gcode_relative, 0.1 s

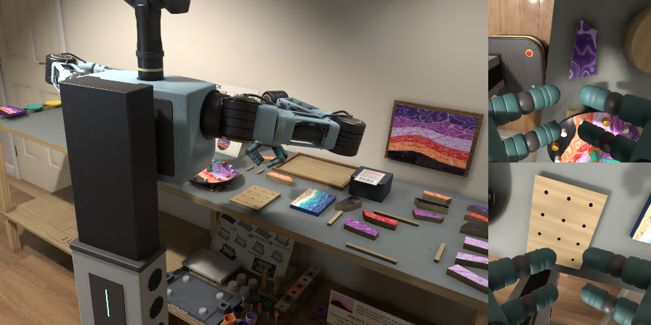R 404 -176 122, -5 7 -100, 10 -99 -8, 19, tips 19 -18 109, 19 18 109, -19 17 109, -19 -18 109. L 396 235 126, 0 0 -100, 100 0 0, 14, tips 19 15 109, 19 -15 109, -19 -15 109, -19 15 109. Base. Camera -782 -626 649, 85 38 -38, 42 -91 4

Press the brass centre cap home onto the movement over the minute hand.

T1 G91 G1 X-1.6 Y-13.3 Z1.1 A0.0 B0.0 C0.0 S19.6
T2 G91 G1 X-0.1 Y-0.4 Z0.1 A0.0 B0.0 C0.0 S14.0
